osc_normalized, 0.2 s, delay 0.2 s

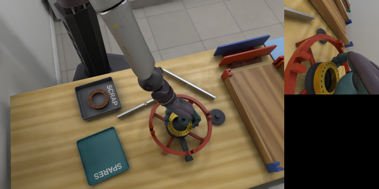R 696 1 76, 33 -26 -91, 64 76 2, 82, tips 15 0 124, 24 96 125, 6 97 125, -10 43 56, -22 42 51. Camera 783 -243 807, -33 25 -91, 61 79 0

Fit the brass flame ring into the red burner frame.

[-0.003, 0.003, -0.019, 0.000, 0.000, 0.000, -0.39, 0.004, -0.006, 0.006, 0.000, 0.000, 0.000, 0.000, 0.000, 0.000, 0.000, 0.000, 0.000, 0.000, 0.000, 0.000]
